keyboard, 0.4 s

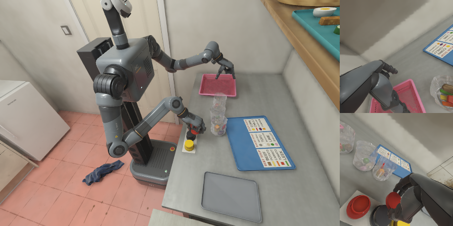R 61 689 565, 1 100 0, 94 -1 -33, 44, tips 17 16 123, 26 76 124, 6 76 125, -13 42 57. L 311 592 924, 0 100 0, -100 0 8, 69, tips 17 13 122, 29 -101 125, 6 -44 75, -13 -40 66. Base. Camera 780, -9 69 72, 99 13 0

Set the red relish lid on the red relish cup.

R> a9 r1 w50 q8 x15
